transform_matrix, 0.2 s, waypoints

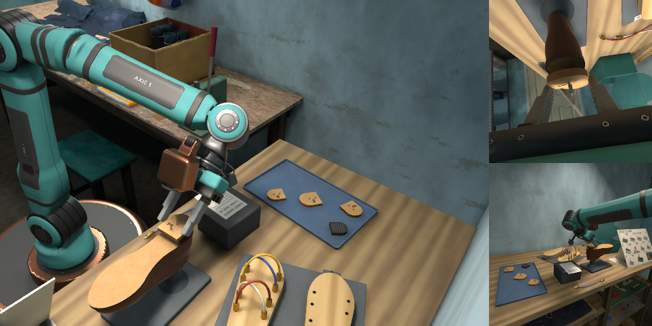R 617 153 174, 24 -74 -63, 95 31 1, 53. Camera 1149 -91 743, -64 49 -59, 59 81 3
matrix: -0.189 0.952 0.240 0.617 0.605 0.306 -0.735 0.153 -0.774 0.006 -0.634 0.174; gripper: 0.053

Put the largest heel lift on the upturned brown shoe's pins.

matrix: -0.190 0.952 0.239 0.617 0.606 0.305 -0.735 0.154 -0.773 0.005 -0.635 0.166; gripper: 0.044
